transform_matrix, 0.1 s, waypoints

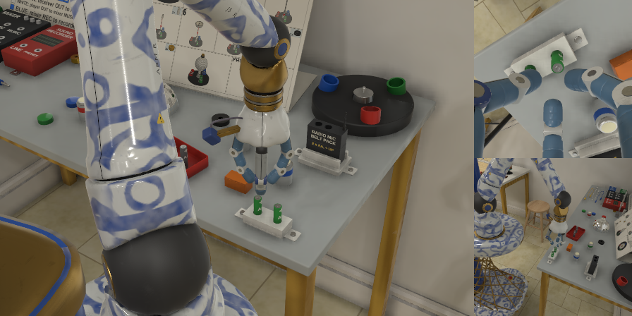R 430 6 876, -1 1 -100, 96 30 0, 24, tips 0 -20 147, 17 10 146, -17 10 147. Base. Camera -333 -242 1507, 75 29 -59, 35 -94 -1
matrix: -0.296 0.955 -0.006 0.430 0.955 0.296 0.009 0.006 0.010 -0.003 -1.000 0.876; gripper: 0.024; thumb: 0.000 -0.020 0.147; index: 0.017 0.010 0.146; middle: -0.017 0.010 0.147
base: 0.000 0.000 0.000

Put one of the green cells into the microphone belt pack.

matrix: -0.295 0.955 -0.006 0.431 0.955 0.295 0.011 0.013 0.012 -0.003 -1.000 0.861; gripper: 0.023; thumb: 0.000 -0.019 0.147; index: 0.016 0.009 0.147
